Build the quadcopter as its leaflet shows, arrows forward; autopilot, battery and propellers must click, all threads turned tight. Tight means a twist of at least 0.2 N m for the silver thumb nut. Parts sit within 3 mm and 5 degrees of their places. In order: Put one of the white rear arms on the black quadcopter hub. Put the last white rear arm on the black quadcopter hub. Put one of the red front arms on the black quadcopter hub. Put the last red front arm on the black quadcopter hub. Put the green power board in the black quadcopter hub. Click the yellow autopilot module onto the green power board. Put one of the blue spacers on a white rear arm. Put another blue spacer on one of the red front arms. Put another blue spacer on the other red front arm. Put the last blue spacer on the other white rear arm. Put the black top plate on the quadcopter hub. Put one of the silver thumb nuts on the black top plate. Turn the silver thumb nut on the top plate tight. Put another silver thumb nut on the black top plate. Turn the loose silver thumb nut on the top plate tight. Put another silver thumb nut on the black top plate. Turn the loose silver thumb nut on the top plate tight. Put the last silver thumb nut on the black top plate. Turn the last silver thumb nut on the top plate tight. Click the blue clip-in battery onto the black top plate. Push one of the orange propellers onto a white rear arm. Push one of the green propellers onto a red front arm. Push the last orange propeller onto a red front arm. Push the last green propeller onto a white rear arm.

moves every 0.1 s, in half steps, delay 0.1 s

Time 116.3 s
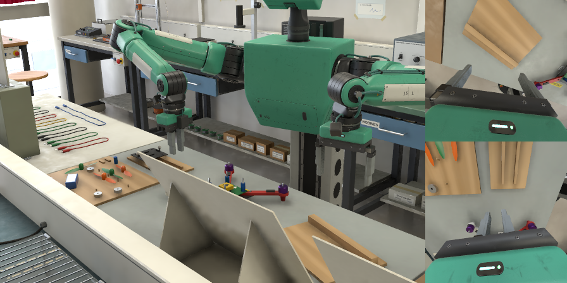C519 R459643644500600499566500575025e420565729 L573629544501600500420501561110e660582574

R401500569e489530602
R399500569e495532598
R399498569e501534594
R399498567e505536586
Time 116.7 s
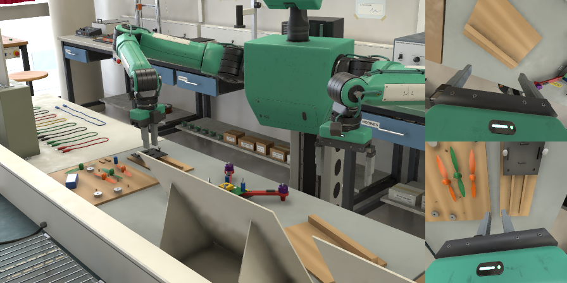C519 R437643660500600500566500575025e419573752 L573629544501600500420501561110e660582574

R401500565e509532576
R409510561e511526564
R422520553e508534550
R440530541e504536534
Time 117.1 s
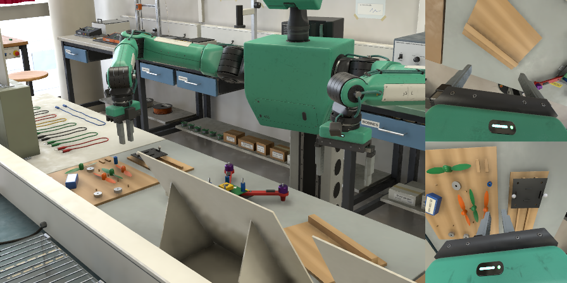C519 R417644674500600500566500575025e421581767 L573629544501600500420501561110e660583574

R458542530
R476542516
R490536508
R498524502
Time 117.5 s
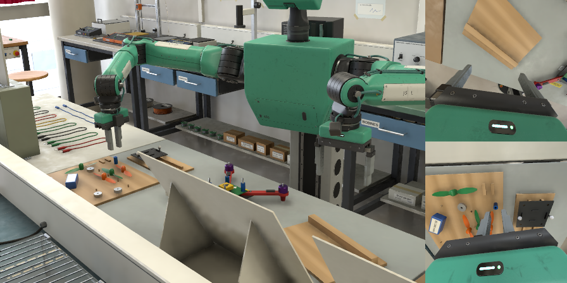C519 R408654679500600500566500575025e422585770 L573629544501600500420501561110e660582574

R502512502
hold
hold
hold
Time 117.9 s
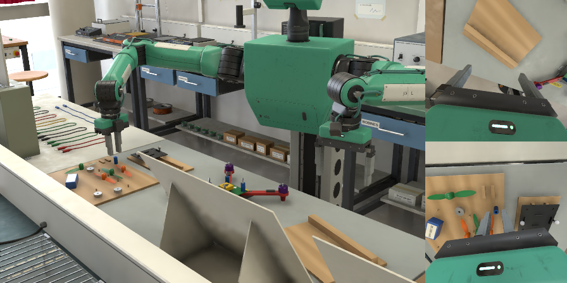C519 R408656679500600500566500575025e422585770 L573629544501600500420501561110e660582574

hold
hold
R502498498
hold
hold
R502498502
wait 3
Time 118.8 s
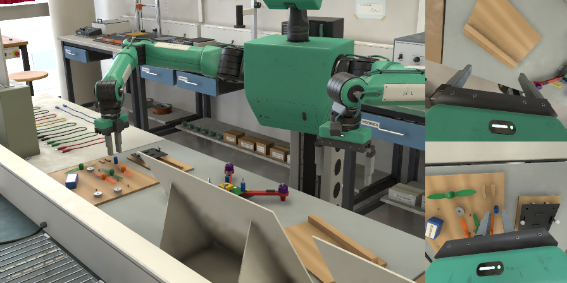C519 R409656679500600500566500575025e422585770 L573629544501600500420501561110e660582574

hold
R502502502
R502510502
R502520502
R502526502
R502520502
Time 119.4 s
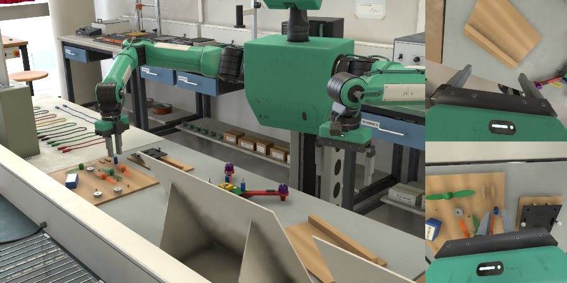C519 R409659679500600500566500575025e421586769 L573629544501600500420501561110e660582574

R502512502
hold
R502500502500502500475
hold
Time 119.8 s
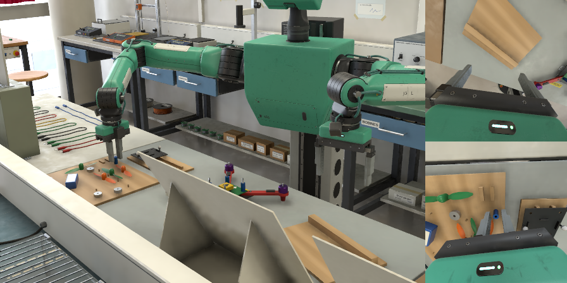C519 R409662679500600500566500575025e421586769 L573629544501600500420501561110e660582574

hold
hold
hold
R502494500
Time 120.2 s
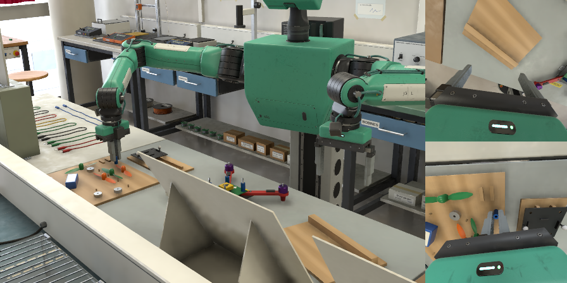C519 R409662679500600500567500574011e421586769 L573629544501600500420501561110e660582574

R502488500
R504472500
R508456496
R518440486
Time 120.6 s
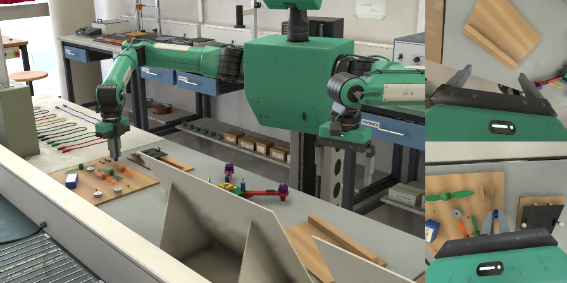C519 R409657679500600500567500574011e421586770 L573629544501600500420501561110e660582574

R530432472
R550432456e492462456
R565436439e489452440
R579450427
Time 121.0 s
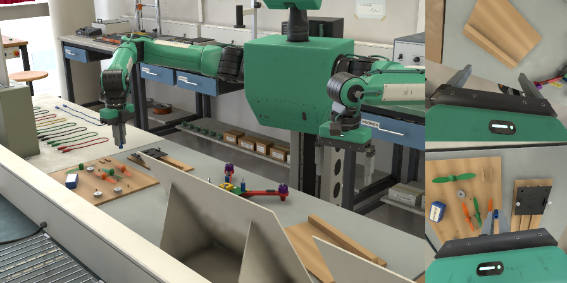C519 R419642669500600500567500575011e420578761 L573629544501600500420501561110e660582574

R587468421
R589484419
R589492419e499464396
R591498419e505466394
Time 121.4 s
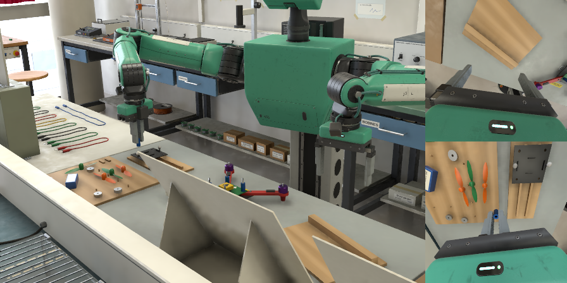C519 R441638648500600501567500575011e418570740 L573629544501600500420501561110e660582574

R591498417e513470386
R591498417e519478384
R589498419e525482388
R589500419e531486390
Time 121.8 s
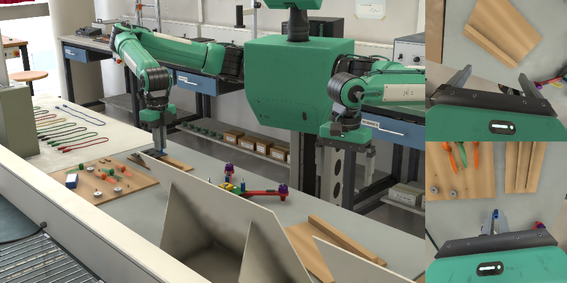C519 R458638632500600501567500575011e422565715 L573629544501600500420501561110e660582574

R589498419e539490388
R589498419498498500500e545492392
R589498419e551496394
R587498419e557500398
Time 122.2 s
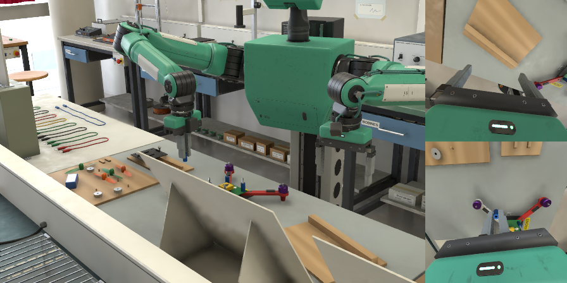C519 R478638613500600501566500575011e432562691 L573629544501600500420501561110e660582574

R585498419e561504403
R581500425e561510413
R571500435e559510425
R556504452
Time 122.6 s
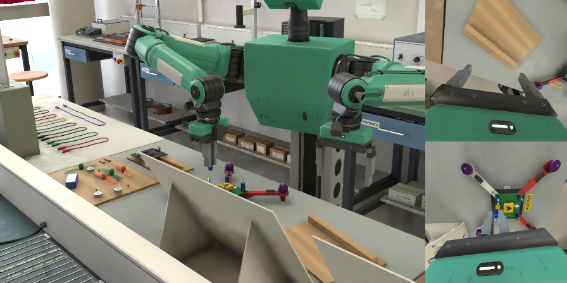C519 R496638596500600501566500575011e446563672 L573629544501600500420501561110e660582574

R538512466
R520522482
R508528492
R502522500
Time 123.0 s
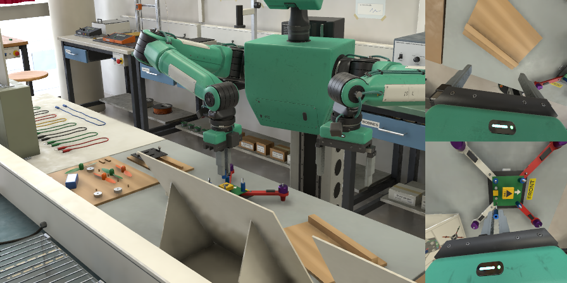C519 R501643590500600500566500575011e451566666 L573629544501600500420501561110e660582574

R500512502
R500504504
hold
hold
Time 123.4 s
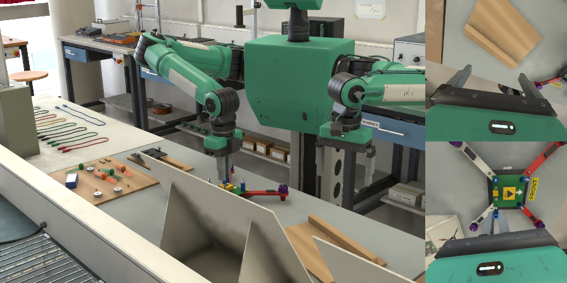C519 R501645590500600500566500575011e451567665 L573629544501600500420501561110e660582574

hold
hold
hold
R498498504
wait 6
R500500504
R502502504
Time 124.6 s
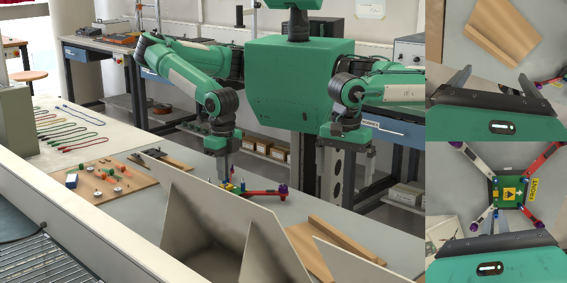C519 R501645591500600500566500575011e450567666 L573629544501600500420501561110e660582574

R500504504
R500504504
R500504504
R500504502
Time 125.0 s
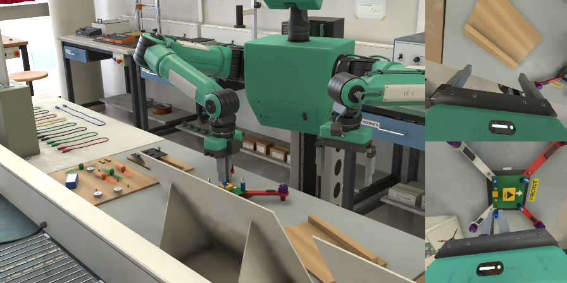C519 R501646591500600500566500575011e450568665 L573629544501600500420501561110e660582574

R500506502
R500506502
hold
hold
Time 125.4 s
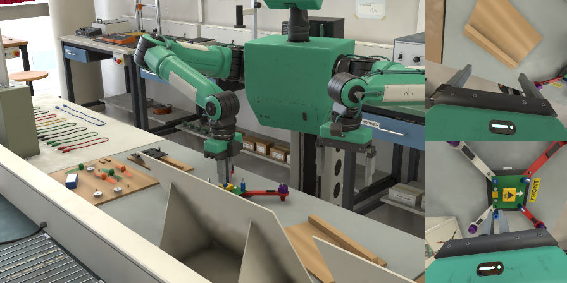C519 R502647591500600500566500575011e450569665 L573629544501600500420501561110e660582574

hold
R500500504
R498504504
R498510504
R500516504
R500524502
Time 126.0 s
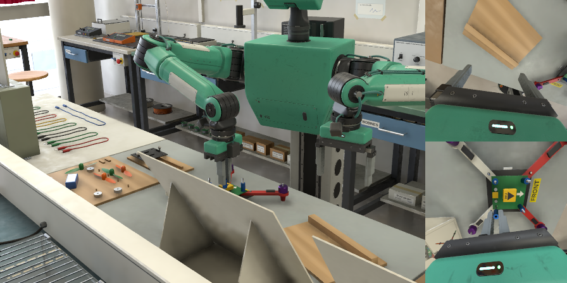C519 R501649591500600500566500575011e450570665 L573629544501600500420501561110e660582574

R500528502
R500524502
R500520504
R500512504
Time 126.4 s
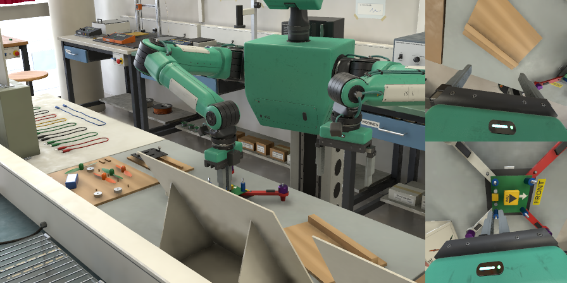C519 R501655591500600500566500575011e450573664 L573629544501600500420501561110e660582574

R500504504
hold
hold
R500498502500500500510
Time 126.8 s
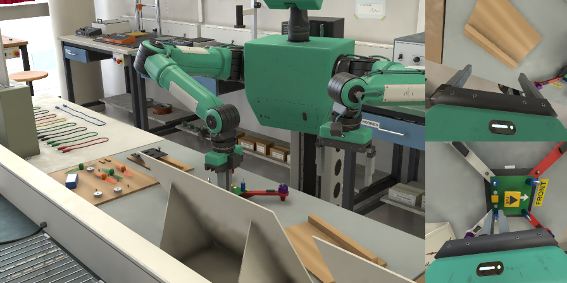C519 R501656591500600500566500575011e450573664 L573629544501600500420501561110e660582574

hold
hold
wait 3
R500494504
R500488504
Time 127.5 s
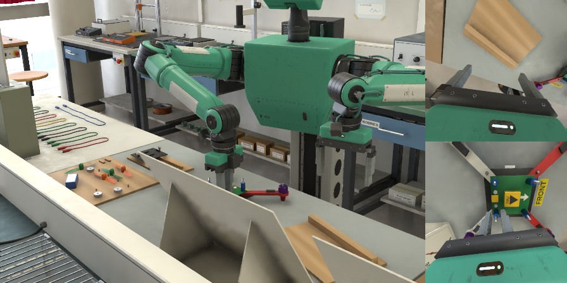C519 R502656591500600500566500575021e450573664 L573629544501600500420501561110e660582574

R498472502
R496458504e502476506
R492448512500496500500
R486448524500492500500
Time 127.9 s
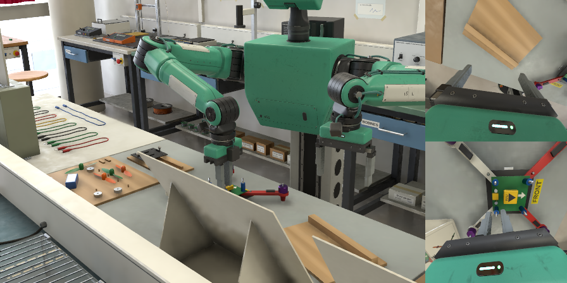C519 R501648592500600500565500576021e450568666 L573629544501600500420501561110e660582574

R474462540500484500500
R463476558500476500540
R449488578500470500540
R439496593500464500540
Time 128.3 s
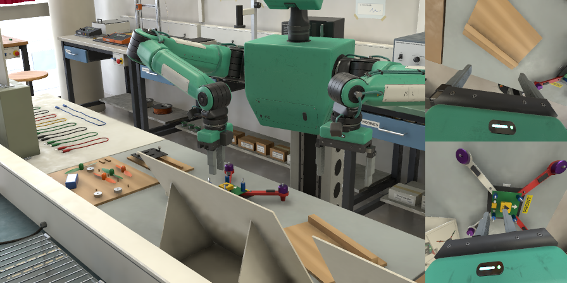C519 R491642606499600499548501588062e440565677 L573629544501600500420501561110e660582574

R435498601500460498540e437500593
R433498603500458500536
R433498605502458500500
R433500605502458500500
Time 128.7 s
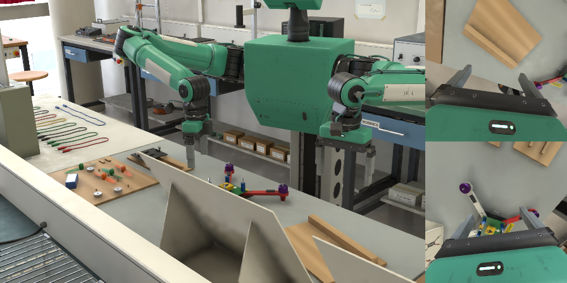C519 R479642625500600499522501597106e427566700 L573629544501600500420501561110e660582574

R433500603502460500500
R433500603502460500500e463518622
R433498605502458500500e473518626
R433498605500458500500e483524630
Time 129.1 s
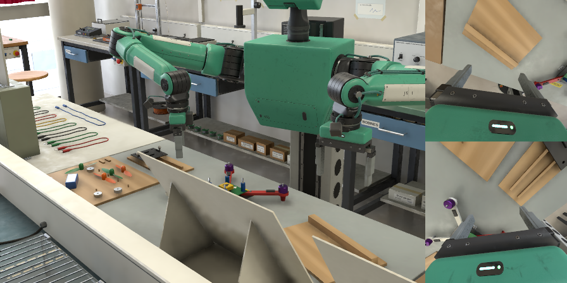C519 R462642651500600499487501599106e419570728 L573629544501600500420501561110e660582574

R433500603500458500500
R431500605502458502500
R431500603502460502500
R435502601502460500500
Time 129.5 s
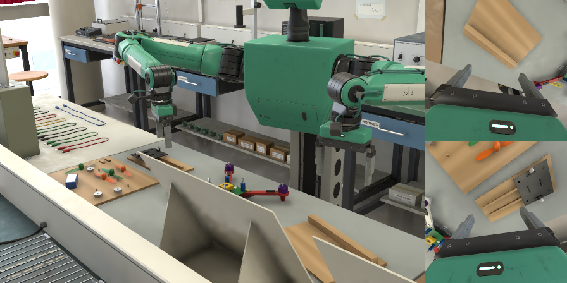C519 R449642670500600499461501592106e419579758 L573629544501600500420501561110e660582574

R441510593502462500500
R447520582502468502500
R459534562502476502500
R472544542502482500500
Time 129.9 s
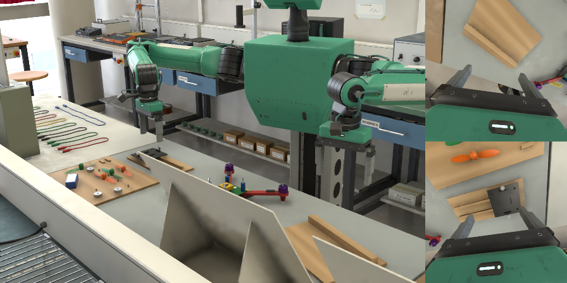C519 R437648689500600499438500579106e425590780 L573629544501600500420501560110e660582574

R484544524502490500500
R492538512
R498524506
R502512502
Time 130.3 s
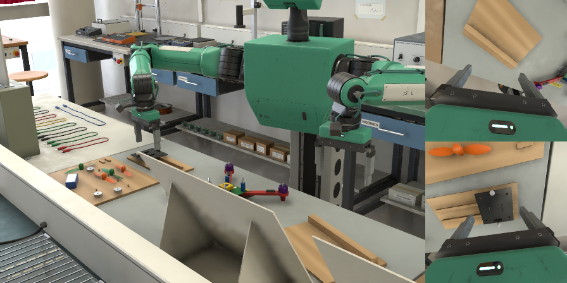C519 R436656691500600500436500577106e427592783 L573629544501600500420501561110e660582574

hold
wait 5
R502498500
hold
hold
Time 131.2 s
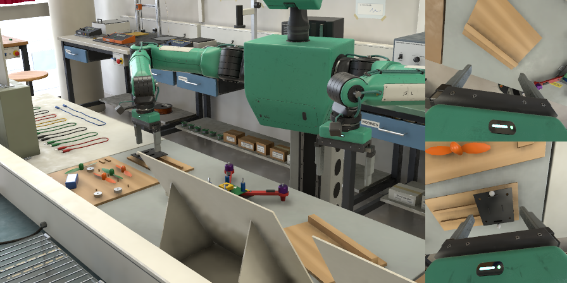C519 R436656691500600500436500577106e427592783 L573629544501600500420501561110e660582574

R502500502
hold
R502500502
R502504502
R502516502
R502526500
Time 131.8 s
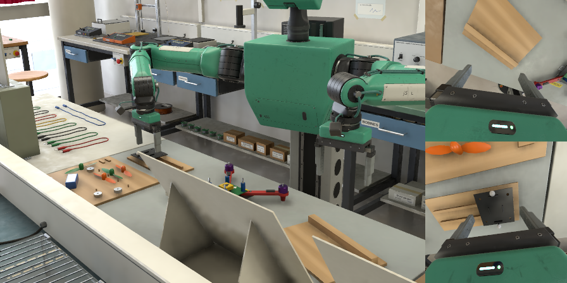C519 R436657691500600500436500577106e427592783 L573629544501600500420501561110e660582574

R500530500
R500530502
R502522502
R502510502
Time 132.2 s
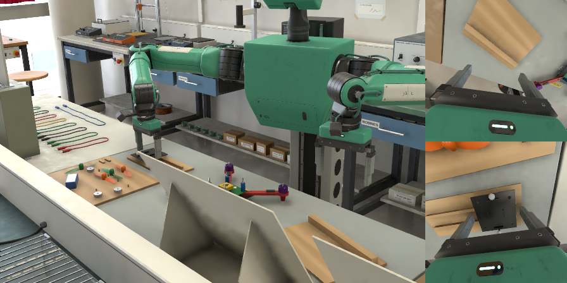C519 R436664691500600501436500577106e426593782 L573629544501600500420501561110e660582574

hold
R502500500498500502460
R502498500498500502460
R500498502500500500460
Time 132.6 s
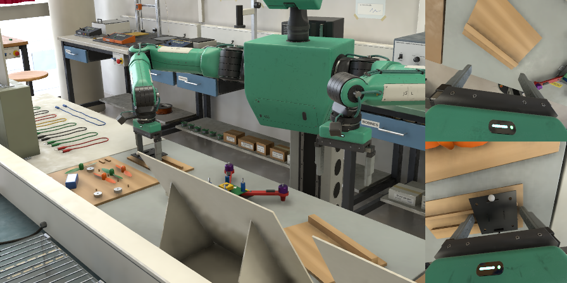C519 R436665691499600500436500577092e426593782 L573629544501600500420501561110e660582574

R500498502500500500490
R502498502500500500490
R502494502500500500490
R502488500
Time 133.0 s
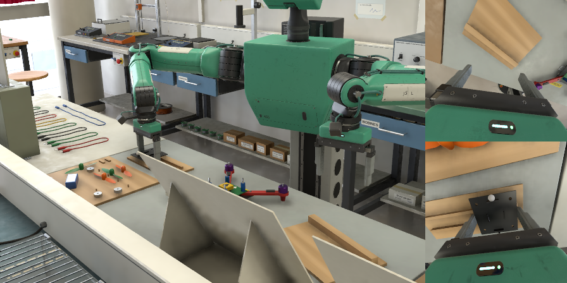C519 R436665691499600500436500577091e426593782 L573629544501600500420501561110e660582574

R502474498e500490494
R506460496e498486494
R514444486
R524434472
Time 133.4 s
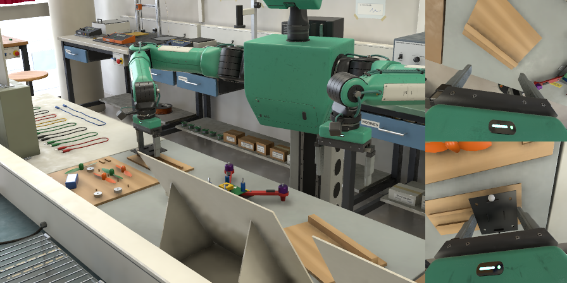C519 R437656689499600500436500577091e426591781 L573629544501600500420501561110e660582574

R538434452
R551442434e469448414
R563458419e471440388
R571472411e475444376
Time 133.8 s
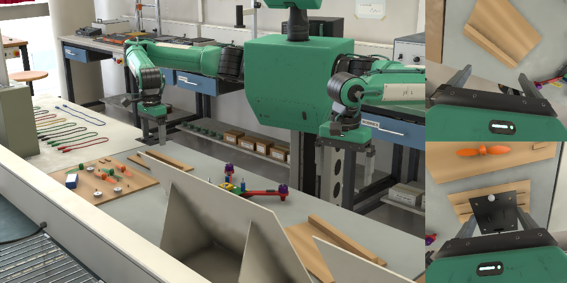C519 R448644675499600500436499577091e420581763 L573629544501600500420501561110e660582574

R573486409e485454364
R573494407e493462362
R575498407e503468362
R575498405e513472364
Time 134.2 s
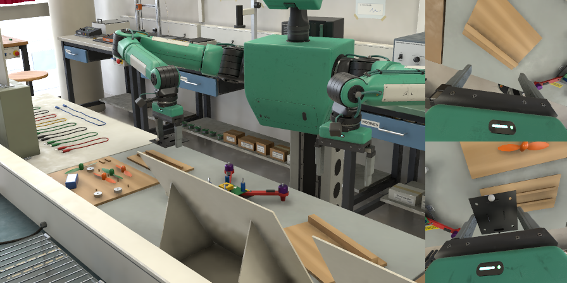C519 R462642657499600500436499577091e418571733 L573629544501600500420501561110e660582574

R573500405e523480366
R573500405e531486372
R573500405e539490376
R573500407e545496382
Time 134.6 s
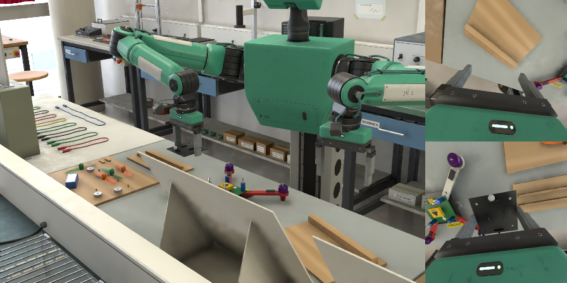C519 R478642635499600500436499577091e425567704 L573629544501600500420501561110e660582574

R571498407e551496390
R569498409
R565500415
R557502426
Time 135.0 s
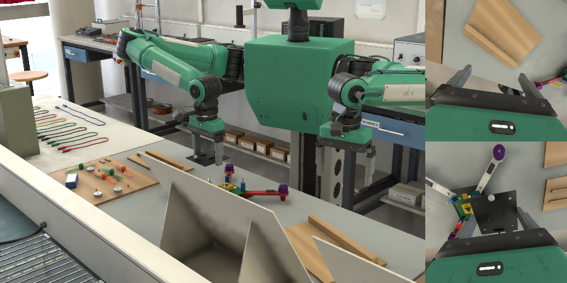C519 R494642615499600501436499577091e437567682 L573629544501600500420501561110e660582574

R542508444
R528518462
R514526478e518514474
R506530490
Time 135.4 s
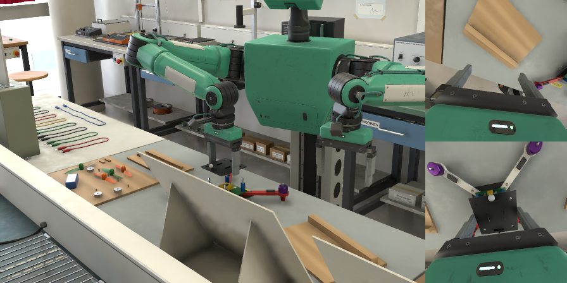C519 R502646603500600500436500577091e444569672 L573629544501600500420501561110e660582574

R502522498
R500512502
hold
R500500504
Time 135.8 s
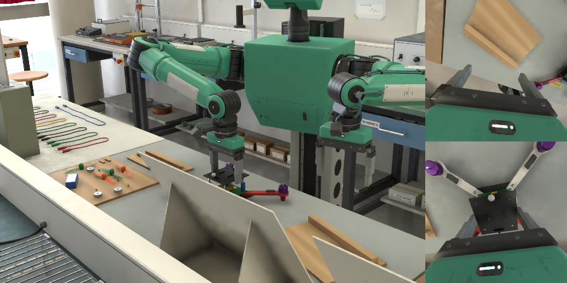C519 R503650602500600500436500577091e444571671 L573629544501600500420501561110e660582574

hold
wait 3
R498498504
R496498504
hold
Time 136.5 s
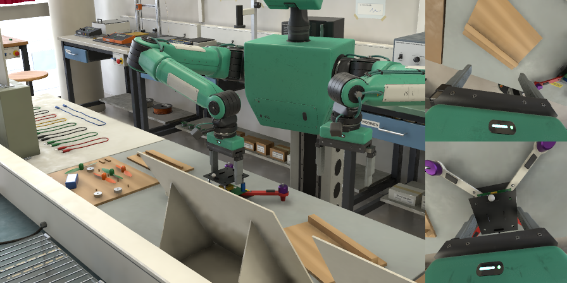C519 R502650603500600500436500577091e444571671 L573629544501600500420501561110e660582574

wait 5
R502500504
R502504504
R500504504
R500504504
